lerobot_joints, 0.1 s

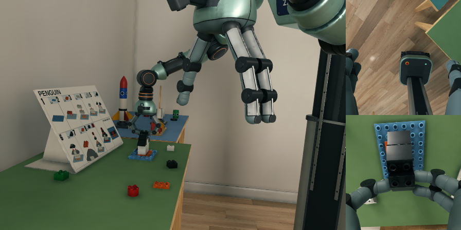R joints -17 50 76 55 -65 28, 309 -567 82, 0 0 -100, 77 -64 0, 26, tips 0 -23 129, 12 20 130, -12 20 130. L joints 39 -6 76 -5 -115 92, 594 189 314, 0 0 -100, 0 -100 0, 126, tips 0 75 145, 12 -74 147, -12 -74 147. Torso joints 863. Base. Camera 837 469 349, -53 -83 -15, -85 53 6
{"right_j1.pos": -16.5, "right_j2.pos": 50.3, "right_j3.pos": 75.8, "right_j4.pos": 54.6, "right_j5.pos": -64.8, "right_j6.pos": 27.7, "right_grip.pos": 20, "right_thumb_x.pos": 0.0, "right_thumb_y.pos": -23.0, "right_thumb_z.pos": 128.9, "right_index_x.pos": 11.5, "right_index_y.pos": 19.8, "right_index_z.pos": 129.8, "right_middle_x.pos": -11.5, "right_middle_y.pos": 19.9, "right_middle_z.pos": 129.9, "left_j1.pos": 38.8, "left_j2.pos": -6.4, "left_j3.pos": 76.2, "left_j4.pos": -5.5, "left_j5.pos": -115.1, "left_j6.pos": 91.7, "left_grip.pos": 100, "left_thumb_x.pos": 0.0, "left_thumb_y.pos": 75.1, "left_thumb_z.pos": 145.4, "left_index_x.pos": 11.5, "left_index_y.pos": -74.1, "left_index_z.pos": 146.5, "left_middle_x.pos": -11.5, "left_middle_y.pos": -74.1, "left_middle_z.pos": 146.5, "t1.pos": 863.5, "forward.pos": 0.0, "left.pos": 0.0, "turn_left.pos": 0.0}

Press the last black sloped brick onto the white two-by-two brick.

{"right_j1.pos": -16.1, "right_j2.pos": 49.5, "right_j3.pos": 75.2, "right_j4.pos": 53.8, "right_j5.pos": -64.6, "right_j6.pos": 27.3, "right_grip.pos": 9, "right_thumb_x.pos": 0.0, "right_thumb_y.pos": -9.7, "right_thumb_z.pos": 122.6, "right_index_x.pos": 11.5, "right_index_y.pos": 8.9, "right_index_z.pos": 125.1, "right_middle_x.pos": -11.5, "right_middle_y.pos": 9.0, "right_middle_z.pos": 125.1, "left_j1.pos": 38.8, "left_j2.pos": -6.4, "left_j3.pos": 76.2, "left_j4.pos": -5.5, "left_j5.pos": -115.1, "left_j6.pos": 91.7, "left_grip.pos": 100, "left_thumb_x.pos": 0.0, "left_thumb_y.pos": 75.2, "left_thumb_z.pos": 145.4, "left_index_x.pos": 11.5, "left_index_y.pos": -74.1, "left_index_z.pos": 146.5, "left_middle_x.pos": -11.5, "left_middle_y.pos": -74.1, "left_middle_z.pos": 146.5, "t1.pos": 863.4, "forward.pos": 0.1, "left.pos": -0.1, "turn_left.pos": 0.0}
